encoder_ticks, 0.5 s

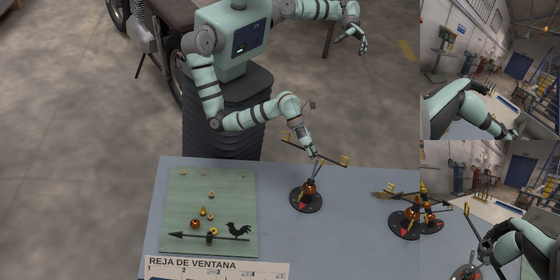R joints 34 13 -17 104 33 -108 110, 561 -132 1030, 32 39 -87, 77 -64 0, 22, tips 13 22 104, 20 56 106, 5 57 105. L joints 50 72 -21 128 82 -49 119, 452 119 1322, 13 -94 -31, -99 -13 -3, 81, tips 13 10 103, 18 -89 104, 3 -89 105. Torso joints 345. Base. Camera 1112 -1195 2124, -52 51 -68, 67 74 4
2431,2191,1859,3227,2419,825,3303,22,13,22,104,20,56,106,5,57,105,2612,2867,1813,3505,2978,1490,3403,81,13,10,103,18,-89,104,3,-89,105,345,0,0,2048

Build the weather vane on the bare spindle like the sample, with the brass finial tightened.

2460,2188,1823,3170,2390,857,3326,7,15,38,99,19,46,103,5,51,103,2612,2866,1813,3505,2976,1489,3404,81,13,10,103,18,-89,104,3,-89,105,345,0,0,2048
